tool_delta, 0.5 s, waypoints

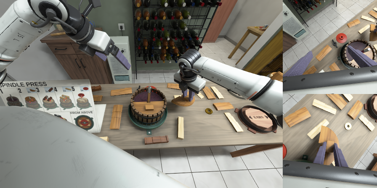R 261 440 348, 34 94 8, 58 -14 -80, 26. L -117 250 401, 28 84 47, 86 0 -50, 128. Base. Camera 565, 0 76 64, 100 0 0

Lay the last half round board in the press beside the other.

R520472437516485436475
